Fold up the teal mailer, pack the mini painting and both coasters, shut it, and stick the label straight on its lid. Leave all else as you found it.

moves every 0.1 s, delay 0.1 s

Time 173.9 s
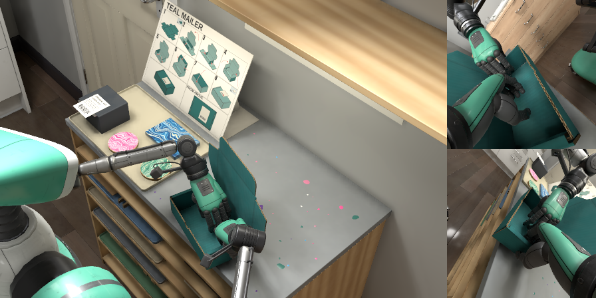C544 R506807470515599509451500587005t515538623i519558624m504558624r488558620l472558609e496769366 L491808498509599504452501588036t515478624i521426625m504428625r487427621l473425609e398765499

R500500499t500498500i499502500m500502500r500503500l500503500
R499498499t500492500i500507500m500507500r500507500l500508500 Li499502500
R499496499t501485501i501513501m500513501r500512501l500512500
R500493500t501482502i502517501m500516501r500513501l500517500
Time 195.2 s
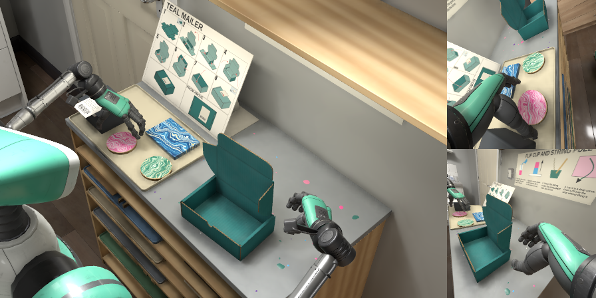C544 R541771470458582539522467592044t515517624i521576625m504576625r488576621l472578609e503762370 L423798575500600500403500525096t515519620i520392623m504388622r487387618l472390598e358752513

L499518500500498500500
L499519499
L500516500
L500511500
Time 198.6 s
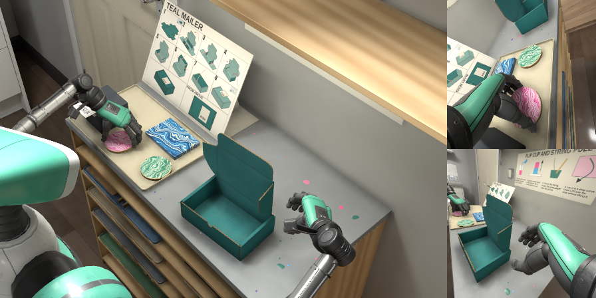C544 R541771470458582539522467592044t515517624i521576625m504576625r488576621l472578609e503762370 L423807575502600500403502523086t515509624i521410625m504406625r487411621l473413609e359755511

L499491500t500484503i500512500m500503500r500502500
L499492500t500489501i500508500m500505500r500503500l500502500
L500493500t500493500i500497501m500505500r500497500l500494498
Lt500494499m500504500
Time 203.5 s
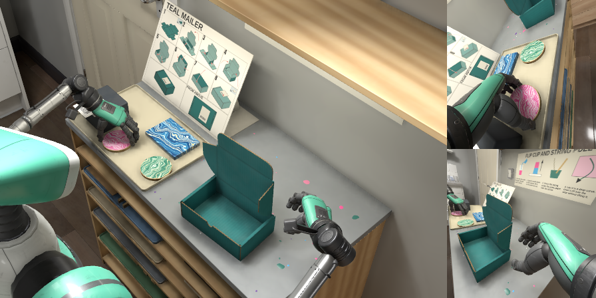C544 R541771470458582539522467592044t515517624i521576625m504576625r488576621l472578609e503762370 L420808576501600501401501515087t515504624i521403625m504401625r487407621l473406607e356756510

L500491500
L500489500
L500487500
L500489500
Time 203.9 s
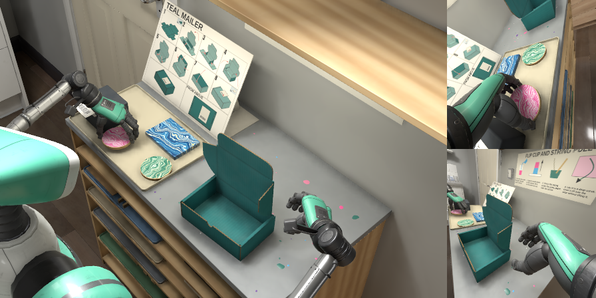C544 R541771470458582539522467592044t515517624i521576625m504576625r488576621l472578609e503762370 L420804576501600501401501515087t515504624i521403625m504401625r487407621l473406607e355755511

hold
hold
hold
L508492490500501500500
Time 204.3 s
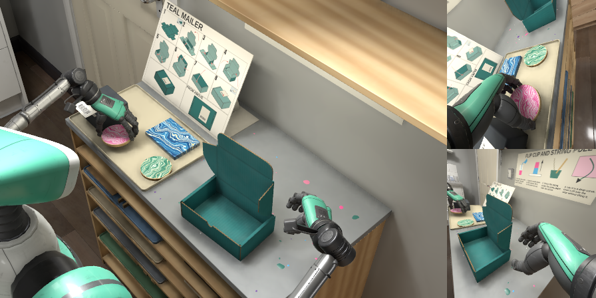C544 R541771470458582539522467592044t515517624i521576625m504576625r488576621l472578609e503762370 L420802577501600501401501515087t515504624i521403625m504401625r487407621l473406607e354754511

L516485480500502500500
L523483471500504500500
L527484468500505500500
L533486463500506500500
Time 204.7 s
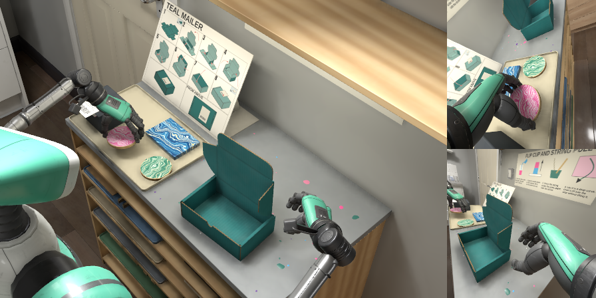C544 R541771470458582539522467592044t515517624i521576625m504576625r488576621l472578609e503762370 L426797568501600501402501519087t515504624i521403625m504401625r487407621l473406607e352755510

L538488460500506500500
L540489457499507500500
L541489457499507499500
L540488457500507499500
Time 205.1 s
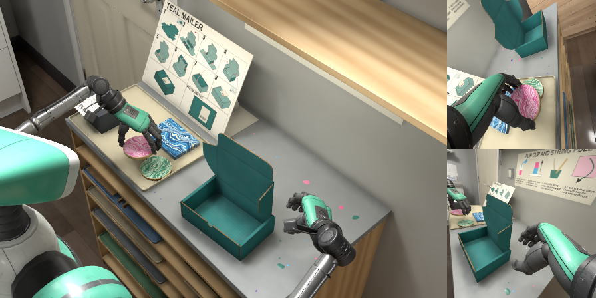C544 R541771470458582539522467592044t515517624i521576625m504576625r488576621l472578609e503762370 L442792552501600501404500527087t515504624i521403625m504401625r487407621l473406607e354757509

L540489457500507500500
L540488457499507500500
L541490458499507499500
L542493458500507499500
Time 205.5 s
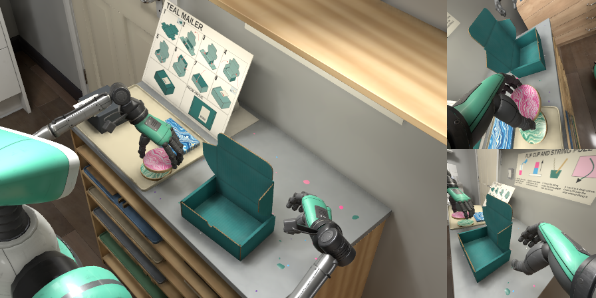C544 R541771470458582539522467592044t515517624i521576625m504576625r488576621l472578609e503762370 L458788534501600501407500537087t515505624i521403625m504401625r487407621l473406607e363760509

L544496459500507500500
L545498461500507500500
L545500462500507499500
L545502461500506499500
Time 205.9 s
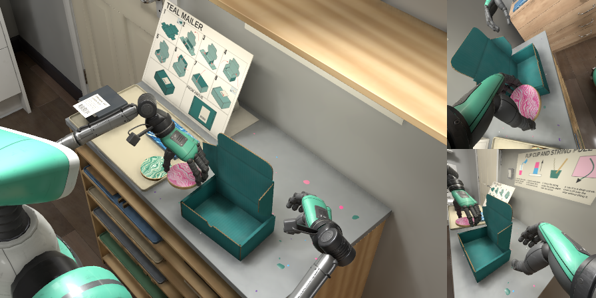C544 R541771470458582539522467592044t515517624i521576625m504576625r488576621l472578609e503762370 L477787518501600501411500546087t515505624i521403625m504401625r487407621l473406607e378762507

L545503462500506499500
L545507464500506500500
L542513468500505500500
L533521475
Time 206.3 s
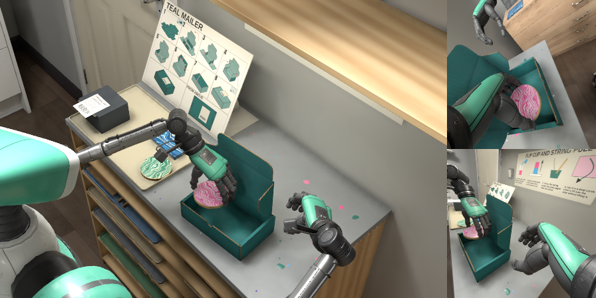C544 R541771470458582539522467592044t515517624i521576625m504576625r488576621l472578609e503762370 L495789503500600501416500554087t515505624i521403625m504401625r487407621l473406607e395762503

L521528485500501499500
L509534493
L502536498
L499527500
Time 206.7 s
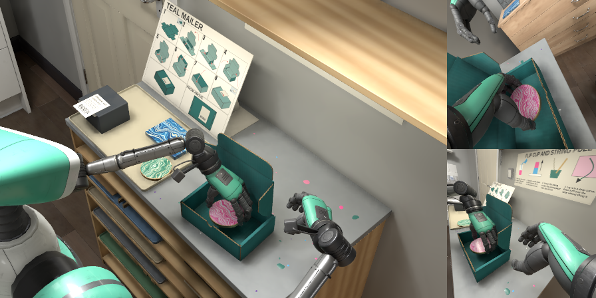C544 R541771470458582539522467592044t515517624i521576625m504576625r488576621l472578609e503762370 L503801497501600501417500555087t515505624i521403625m504401625r487407621l473406607e403763497

L499516501
L500509500
L500508500t500494501i500506501m500501500
L500505500t500498500i500502500m500501500
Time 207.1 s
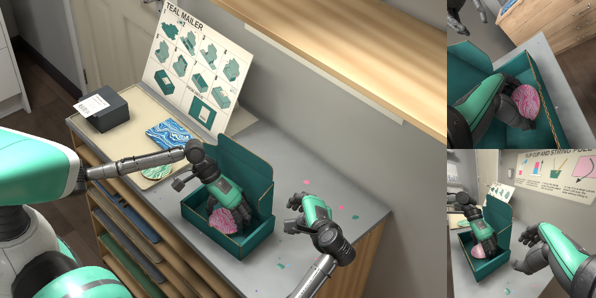C544 R541771470458582539522467592044t515517624i521576625m504576625r488576621l472578609e503762370 L503808498501600500416501555087t515505624i521403625m504401625r487407621l473406607e403765495

Lt500501500i500499500m500499500r500499500
L499500500t500501500i500498500m500498500r500498500l500498500
Lt500501500i500498500m500497500r500497500l500497499
Lt500502500i500498500m500497500r500497500l500497499
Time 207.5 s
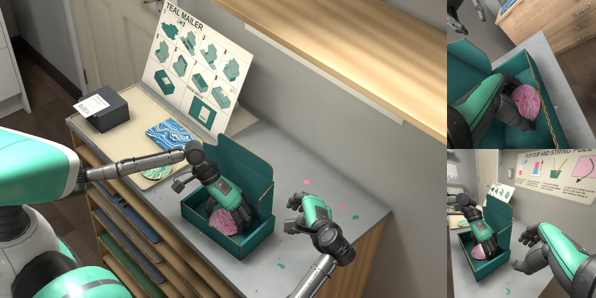C544 R541771470458582539522467592044t515517624i521576625m504576625r488576621l472578609e503762370 L503808498501600501416501555091t515506624i521401625m504400625r487406621l473404607e403766495

Lt500505499i500495500m500493500r500493500l500495498
Lt500505499i500494499m500493500r500490500l500493496
Lm501493500r500491500l499492496
hold
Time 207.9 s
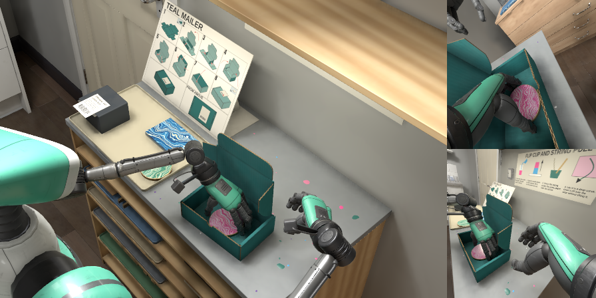C544 R541771470458582539522467592044t515517624i521576625m504576625r488576621l472578609e503762370 L503809498501600501416501555096t515511623i521395624m503393625r487397621l473400605e402766495

Lm501499500l499496498
Lm500501500
Lm500502500
Lm500502500
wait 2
L499487500
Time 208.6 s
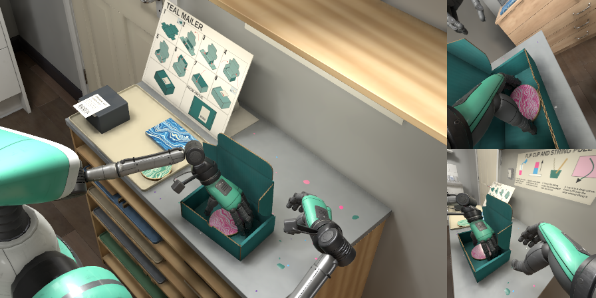C544 R541771470458582539522467592044t515517624i521576625m504576625r488576621l472578609e503762370 L503809498501600501416501555096t515512623i521394624m504393625r487393621l472395602e403766495

L498473501500498500500
L494460504500494500500
L488458506500489501500
L481466509500485501500
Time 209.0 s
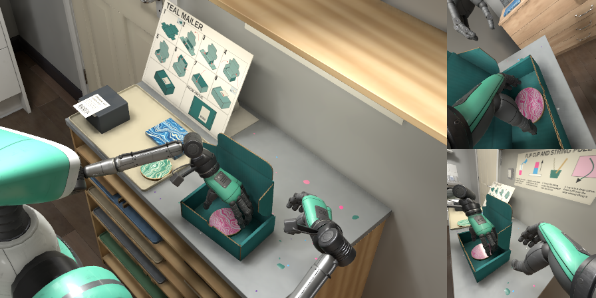C544 R541771470458582539522467592044t515517624i521576625m504576625r488576621l472578609e503762370 L502799498501600501415501552096t515512623i521394624m504393625r487393621l472395602e401765497

L476479512500483501500
L473490515500481501500e468504510
L472493516500480501500
L471494515500481500500
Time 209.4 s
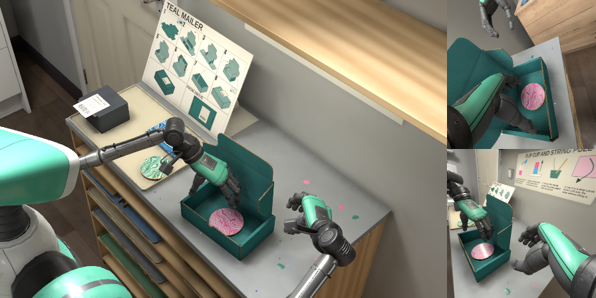C544 R541771470458582539522467592044t515517624i521576625m504576625r488576621l472578609e503762370 L493789503501600501405500530096t515512623i521394624m504393625r487393621l472395602e391765501

L471494515500481500500
L471495516500481501500
L473496516500480501500
L476498516500480501500
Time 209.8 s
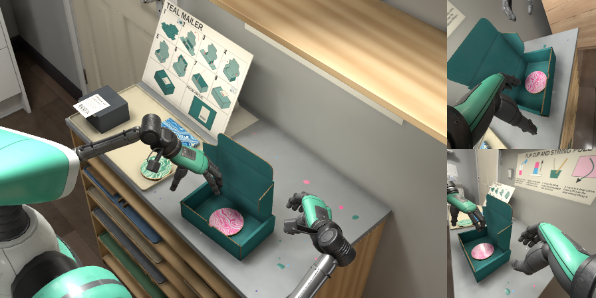C544 R541771470458582539522467592044t515517624i521576625m504576625r488576621l472578609e503762370 L481787509501600501400501503096t515512623i521394624m504393625r487393621l472395602e378767503

L479500518500481500500
L481502519500481500500
L483503519500481501500
L483502519500480501500
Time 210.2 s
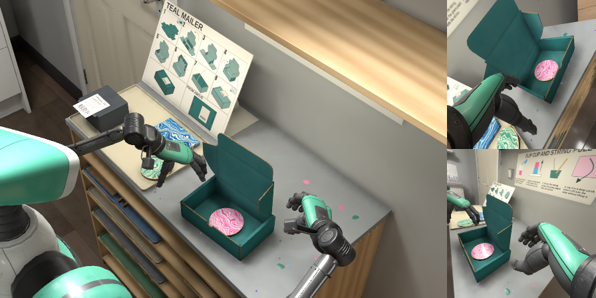C544 R541771470458582539522467592044t515517624i521576625m504576625r488576621l472578609e503762370 L472787516501600501403501475096t515512623i521394624m504393625r487393621l472395602e369768503

L483502519500480500500
L483503519500481500500
L483503519500481501500
L483502519501481501500
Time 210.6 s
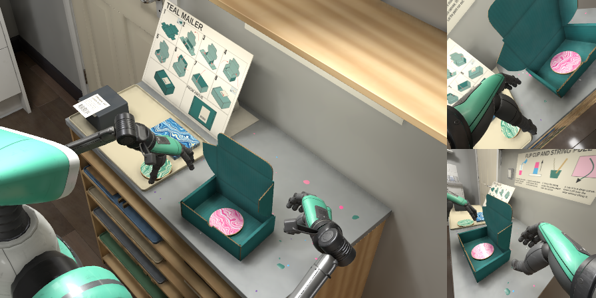C544 R541771470458582539522467592044t515517624i521576625m504576625r488576621l472578609e503761370 L465788524501600500414501449096t515512623i521394624m504393625r487393621l472395602e364768502

L483503519501480501500
L485505519500480500500
L488507520500480500500
L491509521501481500500
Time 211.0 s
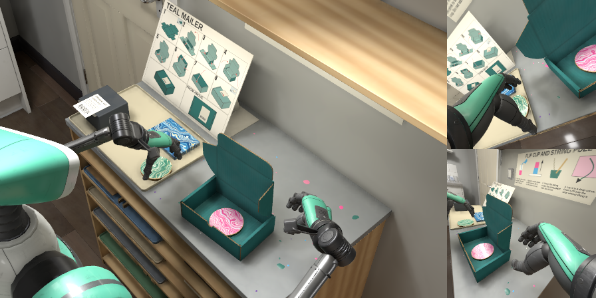C544 R541771470458582539522467592044t515517624i521576625m504576625r488576621l472578609e503761370 L458789532500600500431501427096t515512623i521394624m504393625r487393621l472395602e361769501

L493510521501481500500
L494512521501481500500
L494512521501480500500
L494512521501480500500
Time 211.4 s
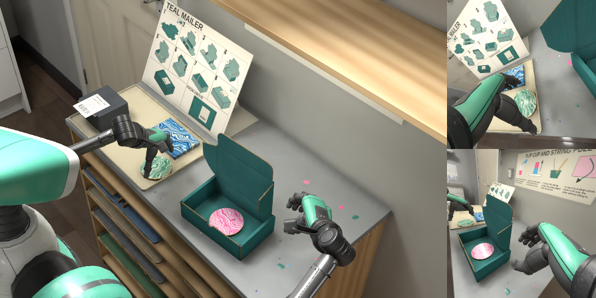C544 R541771470458582539522467592044t515517624i521576625m504576625r488576621l472578609e503761370 L455794540501600501454501411096t515512623i521394624m504393625r487393621l472395602e363771499

L494511520501482500500
L497507513501489500500
hold
L500500500500499501500
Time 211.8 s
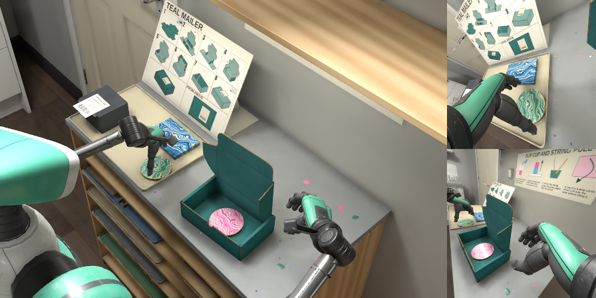C544 R541771470458582539522467592044t515517624i521576625m504576625r488576621l472578609e503761370 L453798548501600502476502403096t515512623i521394624m504393625r487393621l472395602e367772498

hold
hold
L500506500
L499513500500499500500
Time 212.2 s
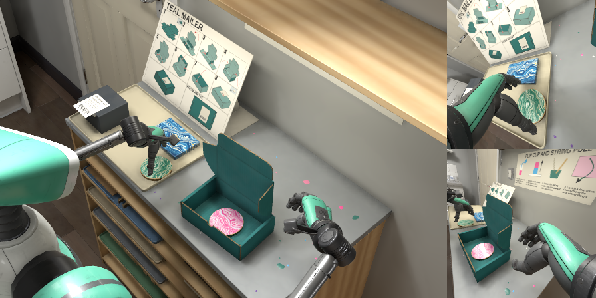C544 R541771470458582539522467592044t515517624i521576625m504576625r488576621l472578609e503761370 L453798548500600502477502403096t515512623i521394624m504393625r487393621l472395602e368772498

L499517500
L499516500
L500514500
L500512500
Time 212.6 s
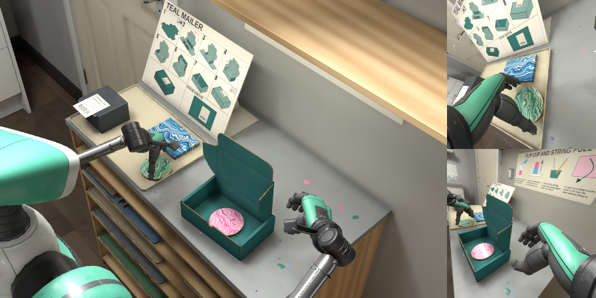C544 R541771470458582539522467592044t515517624i521576625m504576625r488576621l472578609e503761370 L453804548500600502478502402096t515512623i521394624m504393625r487393621l472395602e367773497

L500510500
L499509500
L500506500
hold
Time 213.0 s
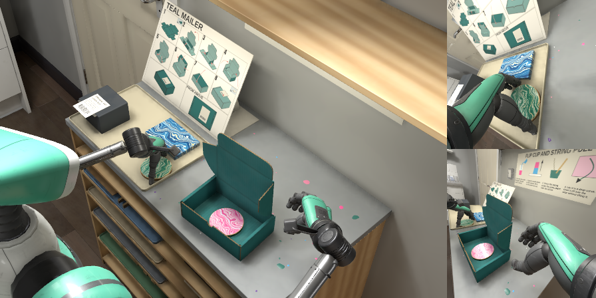C544 R541771470458582539522467592044t515517624i521576625m504576625r488576621l472578609e503761370 L453808548500600502478502402096t515512623i521394624m504393625r487393621l472395602e367774496

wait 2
L499501500m500501501
L499500501t500498501i500507502m500504501r500503500l500502501
L499499501t500492501i500509501m500509500r500509500l500506503
L499500501499499500500t500488501m500512500r500513500l500508504
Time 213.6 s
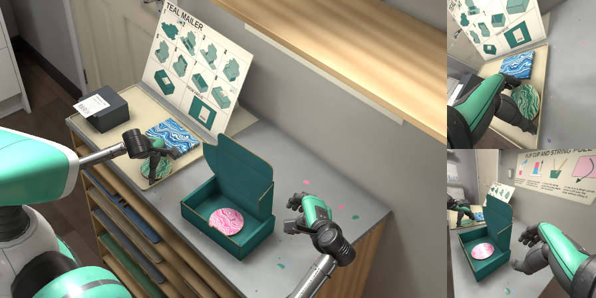C544 R541771469458582539522467592044t515517624i521576625m504576625r488576621l472578609e503762370 L453808549500600502478502402096t515512623i521396624m504394625r487394621l472396602e367774496

L499500500t500488501i500504500m500512500r500511500
Lt500501501i500500501m500506500r500505500l500504502
Lt500499501i500504501m500501500r500502500l500504502
Lt500495501i500507501m500502500
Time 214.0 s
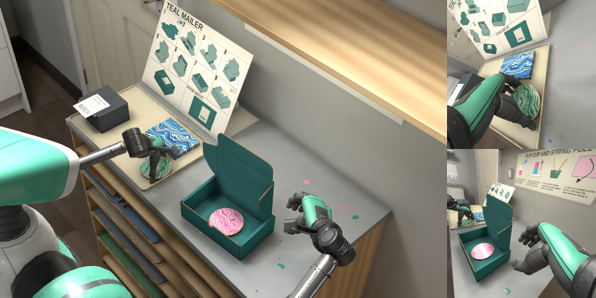C544 R541771470458582539522467592044t515517624i521576625m504576625r488576621l472578609e503761370 L453808549500600502479502402089t515506625i521402625m504402625r487407621l472404606e367774496

Lt500490502
Lr500501500
Lm500502501
Lm500503501
hold
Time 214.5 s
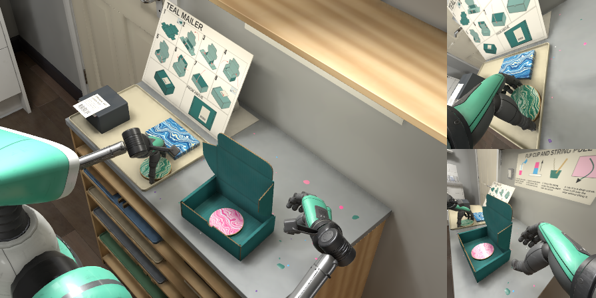C544 R541771469458582539522467592044t515517624i521576625m504576625r488576621l472578609e503761370 L453808549500600502479502402088t515506625i521404626m504402625r487408621l472407608e367774496

hold
L500500500
L500498500
L500497500
L500495500
L500492500
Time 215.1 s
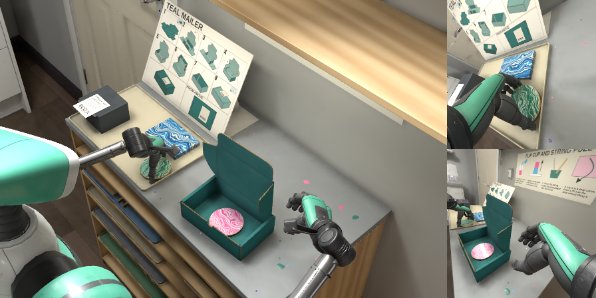C544 R541771470458582539522467592044t515517624i521576625m504576625r488576621l472578609e503762370 L453808549500600502479502402088t515506625i521404626m504402626r487408621l472407608e367774496

L500490500
L500488500
L500487500
L500491500
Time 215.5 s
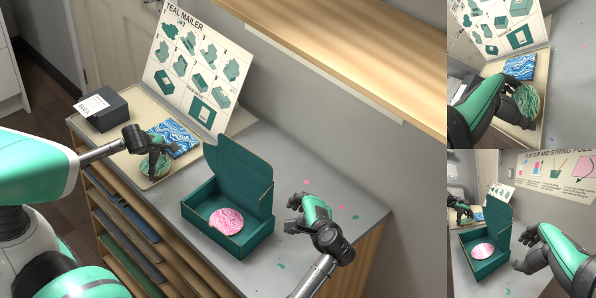C544 R541771470458582539522467592044t515517624i521576625m504576625r488576621l472578609e503761370 L453804549500600501479502402088t515506625i521404626m504402626r487408621l472407608e367774496

hold
hold
L501491494500508500500e492495505
L503483489500516500500t500493502i499506501
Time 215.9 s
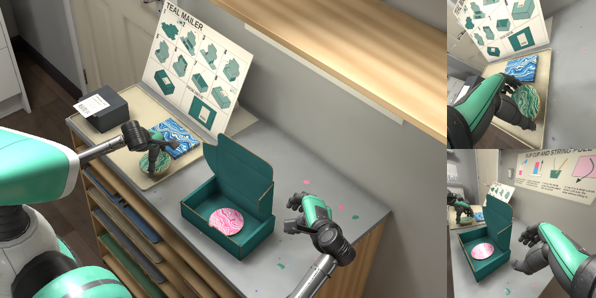C544 R541771470458582539522467592044t515517624i521576625m504576625r488576621l472578609e503761370 L453802549500600502479502402088t515506625i521404626m504402626r487408621l472407608e367773497

L504480485500520500500
L506483483500520500500
L508485481500520500500
L510488480499520499500
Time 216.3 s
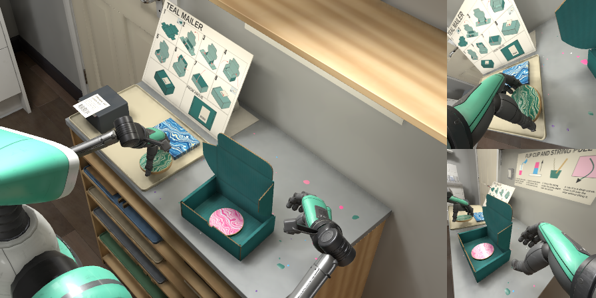C544 R541771470458582539522467592044t515517624i521576625m504576625r488576621l472578609e503761370 L454796543500600502455502410088t515507625i521404626m504403626r487408621l472407608e363771499

L511489479499521499500
L511489478500520500500
L511489478500520500500
L511490479500520500500
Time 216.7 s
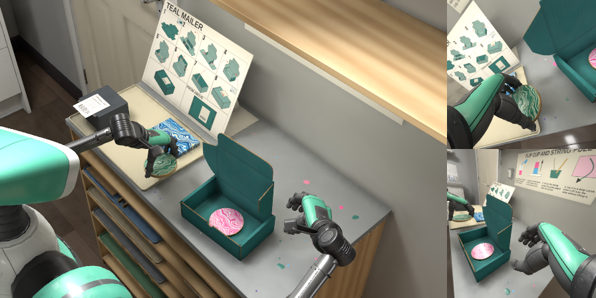C544 R541771470458582539522467592044t515517624i521576625m504576625r488576621l472578609e503761370 L459791535501600502432502427088t515507625i521404626m504403626r487408621l472407608e361769501

L513492479499520500500
L515493478499520500500
L519495478499520499500
L521497478500520499500
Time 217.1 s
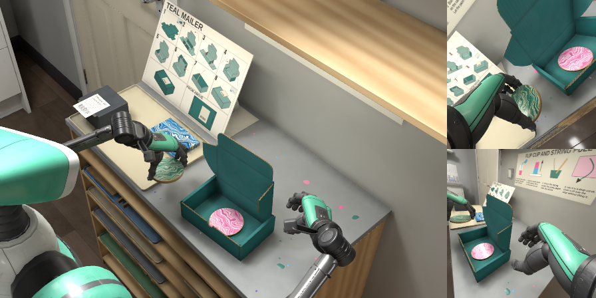C544 R541771470458582539522467592044t515517624i521576625m504576625r488576621l472578609e503761370 L464788526501600501414501449088t515507625i521404626m504403626r487408621l472407608e363768502

L522499478500520500500
L523499478500520500500
L523499478499520500500
L523499478499520499500
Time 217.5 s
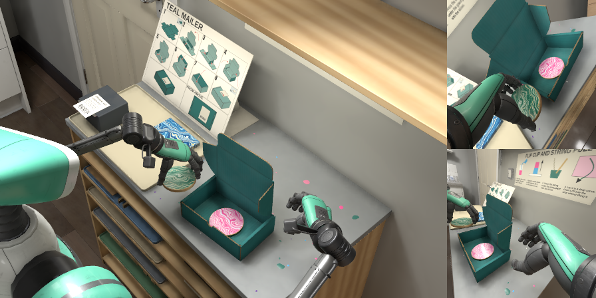C544 R541771470458582539522467592044t515517624i521576625m504576625r488576621l472578609e503761370 L473787517501600502403501476088t515507625i521404626m504403626r487408621l472407608e369767503

L524499478499520499500
L525500478500519499500
L528502479500519500500
L532505481500520500500
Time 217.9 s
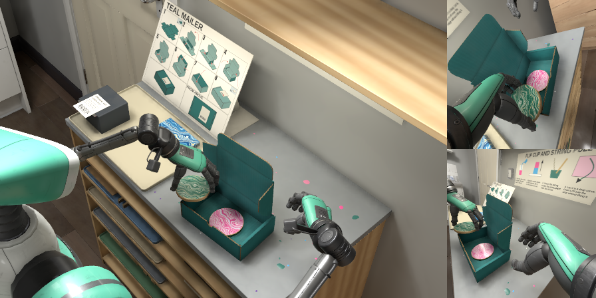C544 R541771470458582539522467592044t515517624i521576625m504576625r488576621l472578609e503761370 L483787508501600501400501504088t515507625i521404626m504403626r487408621l472407608e379767503

L535507482500520499500
L536509483500519499500
L531513485500516499500
L523519489500513499500
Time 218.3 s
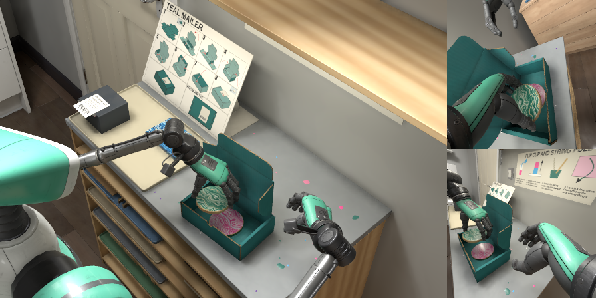C544 R541771470458582539522467592044t515517624i521576625m504576625r488576621l472578609e503761370 L497790501501600500405501532088t515507625i521404626m504403626r487408621l472407608e394764501

L512528494500507500500
L504531498
L500525500
L499516500t499493502i500506501
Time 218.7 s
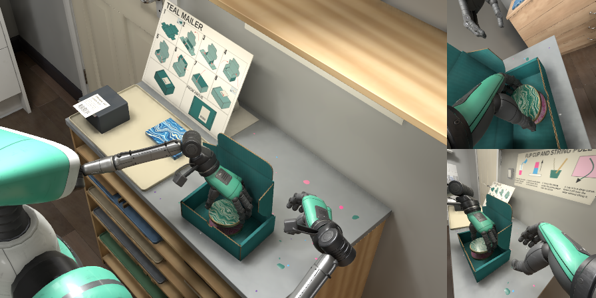C544 R541771470458582539522467592044t515517624i521576625m504576625r488576621l472578609e503761370 L504800498501600500410500543088t515507625i521404626m504403626r487408621l472407608e401764497

L499510500
L499508499t499494501i500505500m500501499
L500504500t500498501i500501500m500501500
Lt501500500i500499500m500499500r500499500
